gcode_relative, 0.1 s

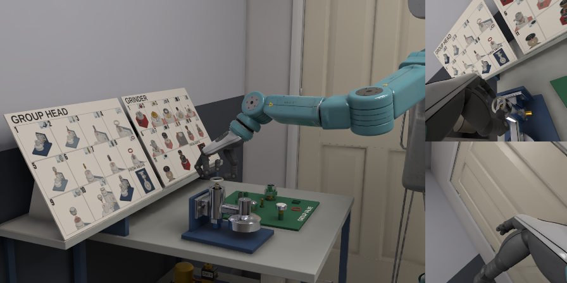R 311 -463 362, 94 33 -1, 32 -89 32, 96, tips 15 -12 123, 21 106 124, 4 106 125. L 453 600 149, 0 0 -100, -77 -64 0, 18, tips 17 -23 107, 17 -69 108, 6 -45 65. Base. Camera -304 1555 485, 62 -76 -19, -78 -63 1

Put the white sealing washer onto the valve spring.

T2 G91 G1 X0.0 Y0.0 Z0.0 A0.0 B0.0 C0.0 S3.1
